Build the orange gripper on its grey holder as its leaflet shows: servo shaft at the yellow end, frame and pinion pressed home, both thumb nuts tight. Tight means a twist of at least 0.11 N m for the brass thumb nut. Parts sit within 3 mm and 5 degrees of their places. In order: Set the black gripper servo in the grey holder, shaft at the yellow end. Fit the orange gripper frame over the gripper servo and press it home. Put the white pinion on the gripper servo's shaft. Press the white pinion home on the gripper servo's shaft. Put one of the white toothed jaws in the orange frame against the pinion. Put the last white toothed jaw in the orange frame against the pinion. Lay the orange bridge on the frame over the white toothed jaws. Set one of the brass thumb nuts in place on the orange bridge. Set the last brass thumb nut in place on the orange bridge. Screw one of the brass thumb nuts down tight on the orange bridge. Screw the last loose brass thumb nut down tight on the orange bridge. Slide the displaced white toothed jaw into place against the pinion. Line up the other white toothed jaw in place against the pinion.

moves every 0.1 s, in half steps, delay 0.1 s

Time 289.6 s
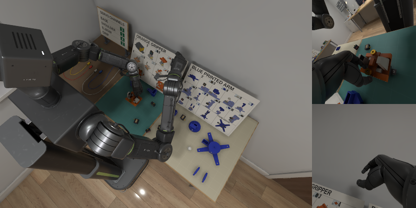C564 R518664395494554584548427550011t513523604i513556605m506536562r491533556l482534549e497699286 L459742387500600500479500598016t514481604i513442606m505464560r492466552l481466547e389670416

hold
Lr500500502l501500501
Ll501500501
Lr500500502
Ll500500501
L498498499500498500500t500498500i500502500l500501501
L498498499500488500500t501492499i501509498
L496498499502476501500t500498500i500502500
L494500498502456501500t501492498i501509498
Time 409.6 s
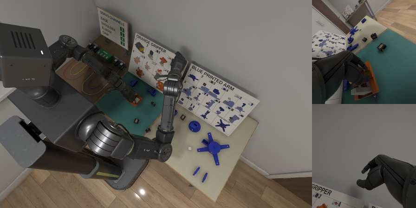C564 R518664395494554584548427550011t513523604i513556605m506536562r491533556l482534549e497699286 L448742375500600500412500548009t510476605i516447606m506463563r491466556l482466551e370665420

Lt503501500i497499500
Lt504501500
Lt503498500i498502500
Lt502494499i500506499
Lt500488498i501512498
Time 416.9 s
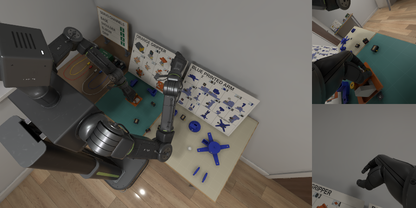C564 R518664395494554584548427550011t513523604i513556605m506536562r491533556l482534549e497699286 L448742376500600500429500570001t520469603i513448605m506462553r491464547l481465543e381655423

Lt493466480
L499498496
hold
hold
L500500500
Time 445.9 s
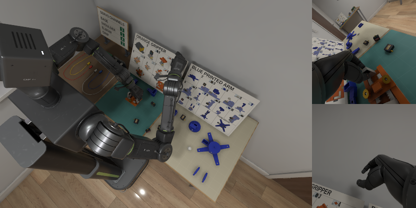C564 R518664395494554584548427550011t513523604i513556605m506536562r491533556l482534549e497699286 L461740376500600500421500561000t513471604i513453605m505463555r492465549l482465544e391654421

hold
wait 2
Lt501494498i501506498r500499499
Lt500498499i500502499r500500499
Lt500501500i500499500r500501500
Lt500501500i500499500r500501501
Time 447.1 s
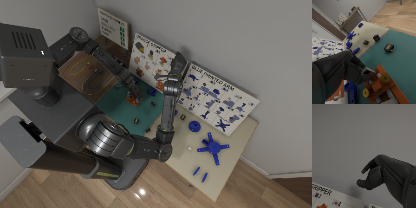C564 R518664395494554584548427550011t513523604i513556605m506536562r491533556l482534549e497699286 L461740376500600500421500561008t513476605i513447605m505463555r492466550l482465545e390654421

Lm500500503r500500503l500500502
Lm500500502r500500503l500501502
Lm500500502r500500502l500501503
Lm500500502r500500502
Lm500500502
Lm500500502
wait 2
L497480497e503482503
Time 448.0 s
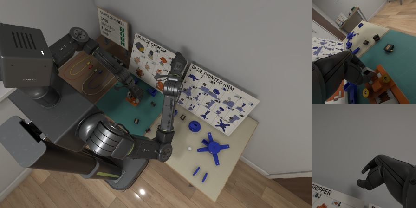C564 R518664395494554584548427550011t513523604i513556605m506536562r491533556l482534549e497699286 L461740376500600500421500561010t513477604i513444605m505464562r492466555l482467550e390654421

L497462497
L499440498
L499432498
L497438497
L497452497
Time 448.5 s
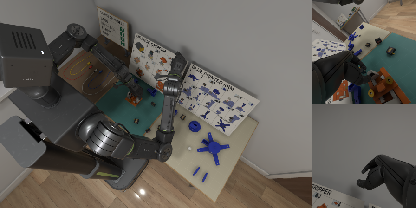C564 R518664395494554584548427550011t513523604i513556605m506536562r491533556l482534549e497699286 L461733376500600500421500561010t513477604i513444605m505464562r492466555l482467550e389649422

L497470497
hold
hold
hold
L498498499
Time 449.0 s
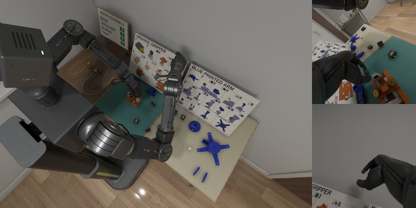C564 R518664395494554584548427550011t513523604i513556605m506536562r491533556l482534549e497699286 L461727376500600500421500561010t513477604i513444605m505464562r492466555l482467550e388645423

hold
hold
hold
L486504506t500501500i500499500
L468510518500502500500
L445518532
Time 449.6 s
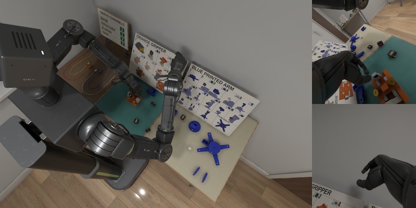C564 R518664395494554584548427550011t513523604i513556605m506536562r491533556l482534549e497699286 L460727377500600500421500561011t513477604i513444605m505464562r492466555l482467550e388645423

L429526542500504500500
L424532545
L432538541e432524505
L453544526500502500500e456532500
L473548513e478536496
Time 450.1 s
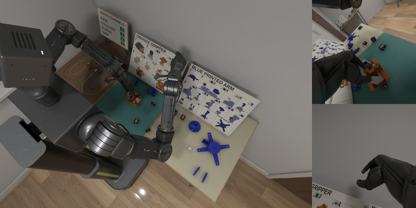C564 R518664395494554584548427550011t513523604i513556605m506536562r491533556l482534549e497699286 L447733385500600500422500563012t513478605i513443605m505463562r492466555l482467550e376646425

L489542503
L496534499
hold
L499510498
hold
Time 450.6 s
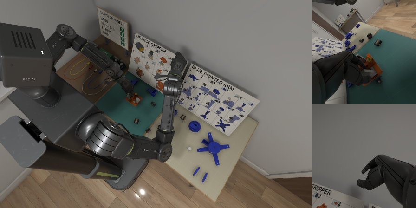C564 R518664395494554584548427550011t513523604i513556605m506536562r491533556l482534549e497699286 L445740386500600500423500563012t513478605i513443605m505463562r492466555l482467550e373652424

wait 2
Lt500497500i500503500
Lt500495500i500506500
Lt500495500
Lt500495500i501506500
Lt500495500i501506500
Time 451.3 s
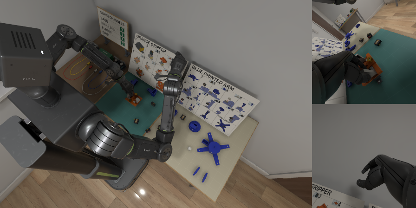C564 R518664395494554584548427550011t513523604i513556605m506536562r491533556l482534549e497699286 L445740386500600500422500563006t513474605i513448606m505463562r492466555l482467550e374652424

Lt500496500i501506500
Lt500499500i500504500
Lt501495498i501506497m500500499
Lt500492497i501508496m500500497r500500497l501500498
Li501507497
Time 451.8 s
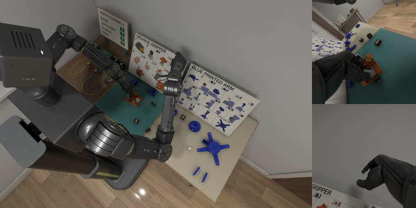C564 R518664395494554584548427550011t513523604i513556605m506536562r491533556l482534549e497699286 L445740386500600500422500563001t513472605i513452606m505463562r492466555l482467550e374652424

Lt500490497i501509497m500500497
Lt501490498m500500497r500500498l500500498
Lt501491498r500500498
hold
Lm500500497r500500498l500500498
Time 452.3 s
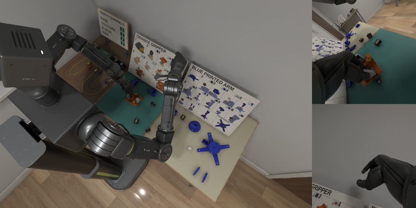C564 R518664395494554584548427550011t513523604i513556605m506536562r491533556l482534549e497699286 L445740386500600500422500563000t512470605i513452606m506463557r492466551l482467547e374652424

hold
L497498497500498500500
Lm500499499r500499499l500499499
L495498496500496500500
hold
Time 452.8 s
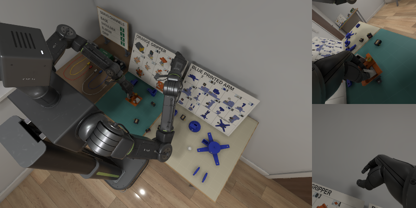C564 R518664395494554584548427550011t513523604i513556605m506536562r491533556l482534549e497699286 L445740386500600500422500563000t512470605i513452606m506463554r492465549l482466545e373652424

L494500498
L494500500
hold
hold
hold
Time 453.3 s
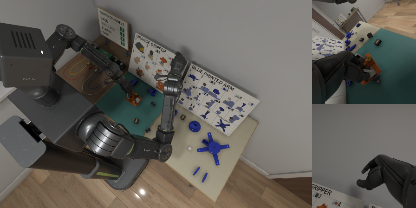C564 R518664395494554584548427550011t513523604i513556605m506536562r491533556l482534549e497699286 L444740386500600500421500562001t513470605i513452606m506462554r492465549l482466544e373652424

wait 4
Lt501495499i501505499
Lt499500500i500501500
Lt500501500i500499500
Lt500502500i500499500
Lt500502500i500498500
Lt500503500i499497500
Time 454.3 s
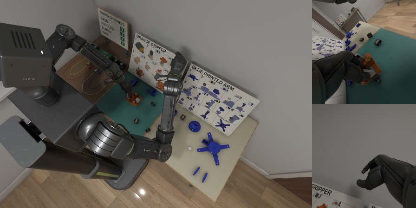C564 R518664395494554584548427550011t513523604i513556605m506536562r491533556l482534549e497699286 L444740386500600500421500562004t512472605i513450606m506462554r492465549l482466544e373652424

Lt500505499i499494499m500500502r500500502l500500501
Lm500501505r500501504
Ll501502503
Lt500501500m500500503r499500503l501502503
Lm500500502r500500502
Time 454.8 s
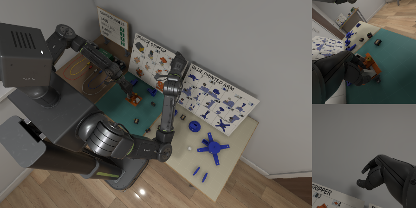C564 R518664395494554584548427550011t513523604i513556605m506536562r491533556l482534549e497699286 L444740386500600500421500562011t512477604i512445605m506463559r492466552l482467546e373652424

Lr500500502
Lm500500502l500500501
Lr500500501l500500501
Ll500500501
Lm499500501r500500501
Ll500500501
L499490498
L499472498m500500501l500499501
L499450498
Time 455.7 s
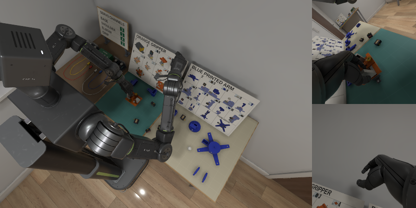C564 R518664395494554584548427550011t513523604i513556605m506536562r491533556l482534549e497699286 L444740386500600500421500562011t512477604i512444605m505463562r492466556l482468550e372652424

L499434498
L499432498
L499444498
L497462497
L499478498
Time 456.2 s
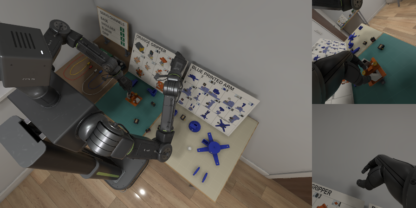C564 R518664395494554584548427550011t513523604i513556605m506536562r491533556l482534549e497699286 L444728386500600500421500562011t512477604i512444605m505463562r492466556l482467550e369646425

hold
L499496498
hold
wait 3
L499480498
L496460493501500496500e489474503
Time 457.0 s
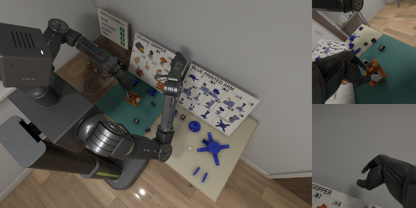C564 R518664395494554584548427550011t513523604i513556605m506536562r491533556l482534549e497699286 L444727386500600500421500562011t512477604i512444605m505463562r492466556l482467550e368645425

L487444467499500481500e462480501
L477440437497500462500e429512494
L468446409495500446500
L466452396493500440500
L466462403494500442500
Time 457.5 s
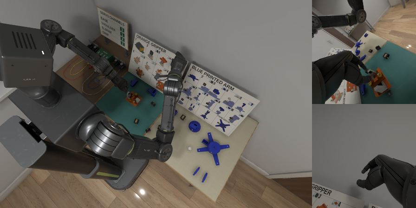C564 R518664395494554584548427550011t513523604i513556605m506536562r491533556l482534549e497699286 L442717376519598499423516562011t512477604i512444605m505463562r492466556l482467550e359645425

L472470417496500449500
L478478439497500462500
L486486456498500472500
L491492474
hold
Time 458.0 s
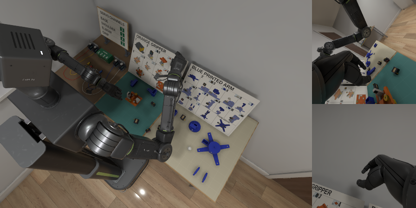C564 R518664395494554584548427550011t513523604i513556605m506536562r491533556l482534549e497699286 L438711363547588497431539561011t512477604i512444605m505463562r492466556l482467550e342661416

hold
hold
hold
hold
hold
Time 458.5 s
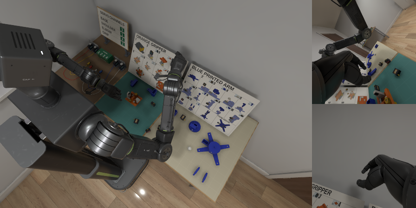C564 R518664396494554584548427550011t513523604i513556605m506536562r491533556l482534549e497699286 L438711362549587497432540561011t512477604i512444605m505463562r492466556l482467550e340663415

hold
hold
hold
hold
hold
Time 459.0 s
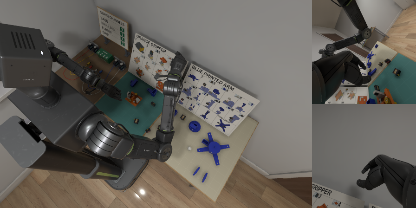C564 R518664395494554584548427550011t513523604i513556605m506536562r491533556l482534549e497699286 L438711362549587497432540561011t512477604i512444605m505463562r492466556l482467550e340663415

done
